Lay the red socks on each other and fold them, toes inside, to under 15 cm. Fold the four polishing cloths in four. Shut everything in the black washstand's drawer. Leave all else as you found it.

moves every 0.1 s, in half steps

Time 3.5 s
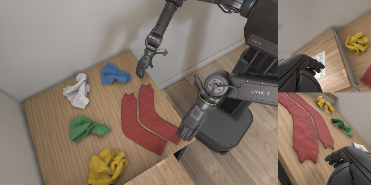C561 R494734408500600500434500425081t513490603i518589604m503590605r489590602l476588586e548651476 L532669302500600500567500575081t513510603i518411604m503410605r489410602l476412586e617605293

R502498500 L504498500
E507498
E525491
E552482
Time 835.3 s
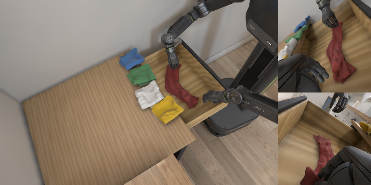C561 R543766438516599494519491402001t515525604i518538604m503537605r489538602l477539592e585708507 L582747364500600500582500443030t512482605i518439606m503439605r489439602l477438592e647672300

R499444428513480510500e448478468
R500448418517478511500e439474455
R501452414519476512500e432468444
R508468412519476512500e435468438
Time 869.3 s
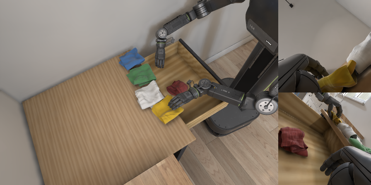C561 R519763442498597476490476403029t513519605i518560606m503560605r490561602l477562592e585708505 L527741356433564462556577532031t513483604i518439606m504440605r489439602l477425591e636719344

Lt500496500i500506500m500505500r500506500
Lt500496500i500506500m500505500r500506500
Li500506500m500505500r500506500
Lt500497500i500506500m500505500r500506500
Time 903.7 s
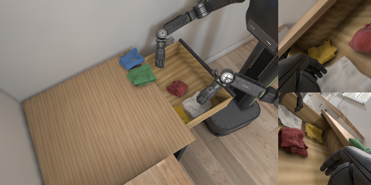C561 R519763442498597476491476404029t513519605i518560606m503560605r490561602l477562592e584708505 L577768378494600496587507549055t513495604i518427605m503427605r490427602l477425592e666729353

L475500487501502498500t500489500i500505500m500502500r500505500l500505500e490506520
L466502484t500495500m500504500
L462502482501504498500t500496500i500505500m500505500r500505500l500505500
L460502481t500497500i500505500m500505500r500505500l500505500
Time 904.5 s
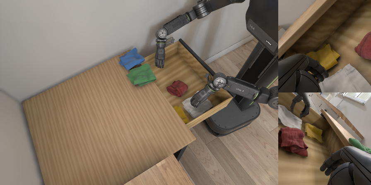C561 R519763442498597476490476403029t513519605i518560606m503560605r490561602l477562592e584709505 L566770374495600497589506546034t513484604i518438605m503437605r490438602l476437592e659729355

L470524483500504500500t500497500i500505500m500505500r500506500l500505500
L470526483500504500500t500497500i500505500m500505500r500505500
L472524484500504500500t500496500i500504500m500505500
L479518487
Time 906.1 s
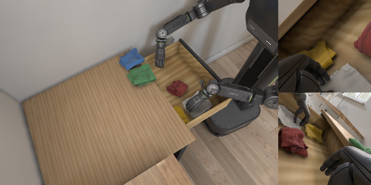C561 R519763442498597476490476403029t513519605i518560606m503560605r490561602l477562592e584709505 L559780371495600497590505543018t512476604i518445605m503445605r490445602l476442592e654729356

L503520499
hold
L503504499
hold
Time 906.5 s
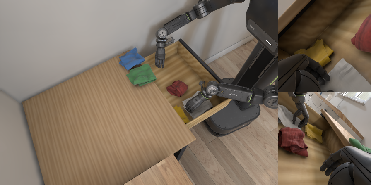C561 R519763442498597476491476404029t513519605i518560606m503560605r490561602l477562592e584709505 L560783371495600497590505543018t512476604i518445605m503445605r490445602l476442592e654729356

Lt501501501
hold
Lt501499501i500502500m500502500r500503500l500503500
Lt501496500i500505500m500504500r500506500l500505500
Lm500504500l501505500
Lt501495500i500505500m500504500r500506500l501505500
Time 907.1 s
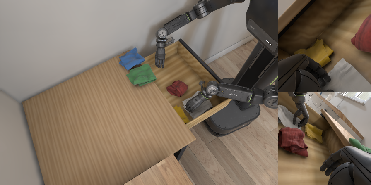C561 R519763442498597476491476404029t513519605i518560606m503560605r490561602l477562592e584709505 L560783371495600498590505543013t512474604i518449605m503448605r490449603l476446592e654729356

L501504498t500495500i500505500m500504500r500506500l500505500
Li500505500m500504500r500506500l500505500
Lt500495500i500505500m500505500r500506500l500505500
Lt501495500i500506500m500505500r500506499l500505500
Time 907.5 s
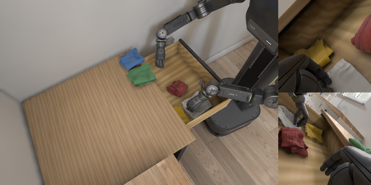C561 R519763442498597476491476404029t513519605i518560606m503560605r490561602l477562592e584709505 L559783371495600498590505543005t512471605i518454606m503453605r490456603l477452592e653729356

Lt501494500i500506499m500505500r500506499l500505500
Lt501498499i500506498m500505500l500505500
Li500505499m500505500l500505500
Lm500506499
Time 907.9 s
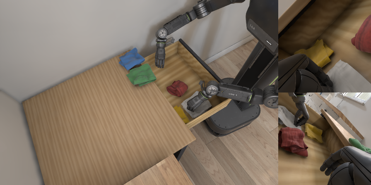C561 R519763442498597476491476404029t513519605i518560606m503560605r490561602l477562592e584709505 L559783371495600497590505543000t512470605i518460604m503457606r490461602l476458592e653729356

Lt501492498i499500500m500501499
Lt502484495i499503498m500502497
Lt503476492i499507497m501504497
L503504499t503477491i499509496m501506497
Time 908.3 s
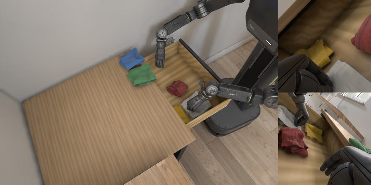C561 R519763442498597476491476404029t513519605i518560606m503560605r490561602l477562592e584709505 L559783371495600497590505543000t512466604i518459605m503456605r490462602l476460592e653729356

Li499509496
hold
Li499510495
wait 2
L503490499
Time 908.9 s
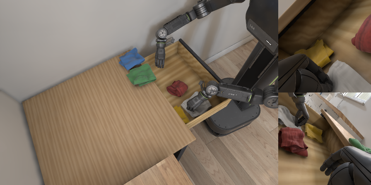C561 R519763442498597476491476404029t513519605i518560606m503560605r490561602l477562592e584709505 L559783371495600497590506543000t513464604i518458605m504456606r490462602l476460592e653729356

L497478497
L483478489
L470486483
L474500485
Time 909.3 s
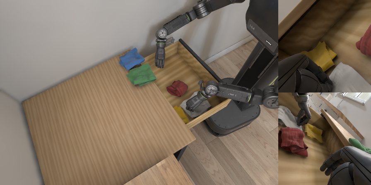C561 R519763442498597476491476403029t513519605i518560606m503560605r490561602l477562592e584709505 L557780369495600497590505543000t513464604i518458605m504456606r490462602l476460592e652728356

L484510491
L493514495
L499514497
L501510498e496498494
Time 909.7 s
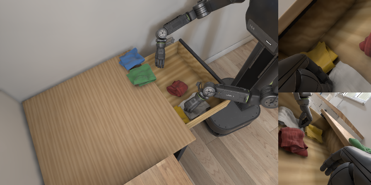C561 R519763442498597476490476404029t513519605i518560606m503560605r490561602l477562592e585709505 L555782368495600497590505543000t513464604i518458605m504456606r490462602l476460592e650728356

Le496498494
L503504499
hold
hold
L508502501
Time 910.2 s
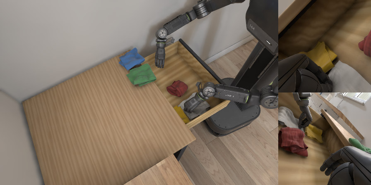C561 R519763442498597476490476404029t513519605i518560606m503560605r490561602l477562592e584709505 L555783369495600497590505543000t513464604i518458605m504456606r490462602l476460592e649728356

L516502504
L521502507
L523502507
L525502508
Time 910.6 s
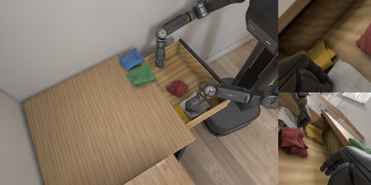C561 R519763442498597476491476403029t513519605i518560606m503560605r490561602l477562592e584709505 L557783369495600497590506543000t513464604i518458605m504456606r490462602l476460592e651728356

L525502508
hold
hold
hold
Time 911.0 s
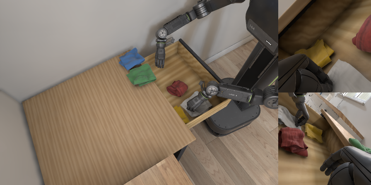C561 R519763442498597476491476404029t513519605i518560606m503560605r490561602l477562592e584709505 L559783370495600497590506543000t513464604i518458605m504456606r490462602l476460592e653729356

hold
hold
L506494500500502500500
L508488501
L510480502500504500500
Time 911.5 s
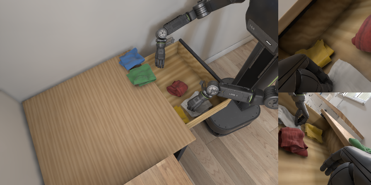C561 R519763442498597476491476404029t513519605i518560606m503560605r490561602l477562592e584709505 L560782371495600497590506543000t513464604i518458605m504456606r490462602l476460592e654729356

L512478503
L517482505502504501500
L525488508502506501500
L530494510500506500500
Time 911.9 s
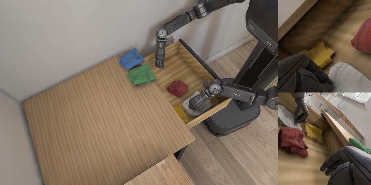C561 R519763442498597476491476404029t513519605i518560606m503560605r490561602l477562592e584709505 L563779372495600498591505540000t513464604i518458605m504456606r490462602l476460592e656729354

L532496511500506500500
L532496511500506500500
L532498511500506500500
L528506510
